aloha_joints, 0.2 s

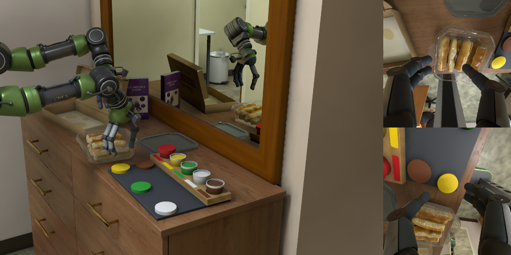R joints 9 -15 112 15 -61 156, 427 -252 989, -3 0 -100, -98 -21 3, 66, tips 0 -42 146, 12 41 147, -12 41 147. L joints -22 14 90 41 -93 107, 504 -32 1052, -1 -4 -100, -19 -98 4, 58, tips 0 38 146, 12 -37 146, -12 -37 147. Torso joints 840. Base. Camera -336 -1530 1588, 60 73 -34, 78 -63 2
[-0.381, 0.249, 1.563, 0.718, -1.620, 1.874, 0.46, 0.000, 0.038, 0.146, 0.012, -0.037, 0.146, -0.012, -0.037, 0.147, 0.156, -0.255, 1.949, 0.261, -1.072, 2.719, 0.52, 0.000, -0.042, 0.146, 0.012, 0.041, 0.147, -0.012, 0.041, 0.147, 0.840, 0.000, 0.000, 0.000]

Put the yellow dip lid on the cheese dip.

[-0.381, 0.250, 1.562, 0.718, -1.620, 1.873, 0.46, 0.000, 0.039, 0.146, 0.012, -0.037, 0.147, -0.012, -0.038, 0.147, 0.153, -0.264, 1.957, 0.260, -1.073, 2.723, 0.53, 0.000, -0.042, 0.146, 0.012, 0.041, 0.147, -0.012, 0.042, 0.147, 0.840, 0.000, 0.000, 0.000]
